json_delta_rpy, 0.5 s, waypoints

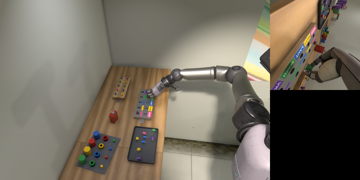R 495 -471 63, 71 -27 -65, 37 93 0, 4, tips 13 27 105, 13 51 106, 5 36 57, -8 35 50. Base. Camera 360 412 889, 18 -73 -66, -98 -18 -6

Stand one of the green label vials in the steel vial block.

{"arm": {"position": {"x": 3.7, "y": -22.8, "z": -12.6}, "rotation": {"roll": -2.4, "pitch": -5.1, "yaw": -0.7}, "grip": 0.00, "thumb": {"thumb_x": 0.3, "thumb_y": 5.0, "thumb_z": -1.1}, "index": {"index_x": 0.1, "index_y": -5.0, "index_z": -1.4}, "middle": {"middle_x": 0.0, "middle_y": 0.0, "middle_z": 0.2}, "ring": {"ring_x": 0.0, "ring_y": -0.5, "ring_z": 0.3}}}
